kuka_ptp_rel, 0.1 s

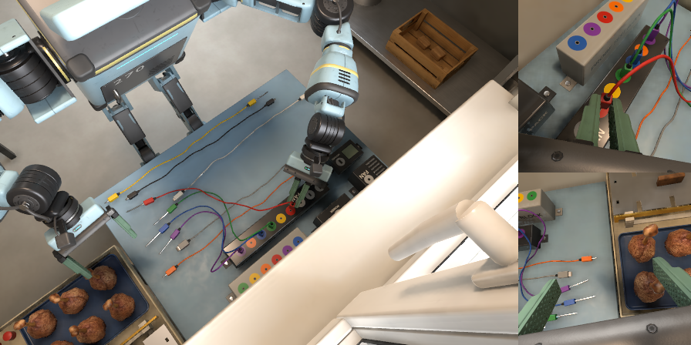R joints 140 81 -104 134 70 -69 52, 476 -335 194, 57 6 -82, 10 -99 0, 110. L joints 117 38 -101 87 108 -35 -27, 628 88 92, 29 -64 -71, -91 -42 0, 12. Torso joints 374. Base. Camera 780 -191 991, -28 27 -92, 64 77 3

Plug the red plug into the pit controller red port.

L: PTP_REL {A1 -0.10, A2 0.02, A3 0.06, A4 -0.10, A5 0.07, A6 -0.02, A7 -0.17}
L: GRIP(0.0)
